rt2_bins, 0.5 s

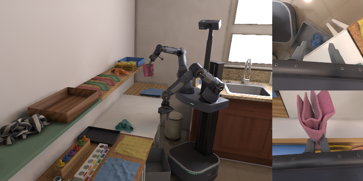R 303 -508 1209, 42 -32 -85, 61 79 0, 11. L 534 96 872, -1 0 -100, 100 0 -1, 55. Base. Camera 1532 1277 1670, -49 -81 -33, -86 51 1

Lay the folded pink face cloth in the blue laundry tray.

0 116 86 206 128 127 106 242 128 128 128 128 128 128 127 128 128 128
